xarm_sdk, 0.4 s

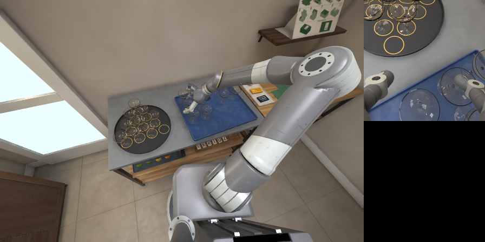R 582 86 187, 14 57 -81, 97 -24 0, 100, tips 0 -62 176, 30 122 159, 0 61 178, -30 125 157. Camera 10 153 858, 55 -3 -84, -5 -100 0
arm.set_servo_cartesian([582.0, 86.4, 187.2, -179.9, -36.3, 76.0])
arm.set_gripper_position(558)
arm.move_thumb(0.0, -62.5, 175.9)
arm.move_index(30.3, 122.5, 159.0)
arm.move_middle(0.0, 60.8, 178.3)
arm.move_ring(-30.3, 124.9, 156.8)

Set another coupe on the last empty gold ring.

arm.set_servo_cartesian([588.6, 2.4, 180.3, -179.9, -28.4, 62.0])
arm.set_gripper_position(561)
arm.move_thumb(0.0, -62.9, 175.9)
arm.move_index(30.3, 124.8, 156.8)
arm.move_middle(0.0, 61.1, 178.2)
arm.move_ring(-30.3, 125.2, 157.0)
